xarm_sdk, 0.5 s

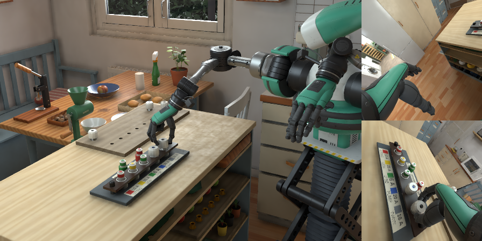R 476 -412 76, 0 0 -100, 90 -43 0, 35, tips 15 20 125, 24 70 125, 6 70 125, -10 40 66, -22 39 60. L 443 170 298, 0 0 -100, -100 0 0, 96, tips 15 12 123, 21 -106 124, 4 -106 125, -13 -107 122, -28 -104 102. Base. Camera 1334 762 747, -58 -72 -38, -77 63 -2
right.set_servo_cartesian([475.8, -411.7, 75.7, -179.7, 0.0, 64.3])
right.set_gripper_position(308)
right.move_thumb(15.0, 20.2, 124.6)
right.move_index(24.1, 69.6, 125.4)
right.move_middle(6.3, 70.4, 125.4)
right.move_ring(-9.6, 39.7, 65.6)
right.move_little(-21.7, 38.7, 59.9)
left.set_servo_cartesian([442.7, 170.1, 298.0, 180.0, 0.0, -90.0])
left.set_gripper_position(850)
left.move_thumb(15.1, 12.0, 123.1)
left.move_index(21.1, -105.7, 124.2)
left.move_middle(4.0, -106.2, 125.3)
left.move_ring(-12.5, -106.9, 121.5)
left.move_little(-28.1, -104.4, 102.2)
base.move(0.0, 0.0, 0.0)

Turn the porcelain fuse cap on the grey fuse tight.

right.set_servo_cartesian([475.8, -411.9, 74.9, -179.8, 0.4, 6.2])
right.set_gripper_position(143)
right.move_thumb(16.8, 39.1, 120.1)
right.move_index(22.6, 61.0, 123.4)
right.move_middle(5.9, 61.0, 122.3)
right.move_ring(-9.5, 40.0, 61.7)
right.move_little(-20.3, 38.9, 56.4)
left.set_servo_cartesian([443.1, 170.5, 297.8, 180.0, 0.0, -90.0])
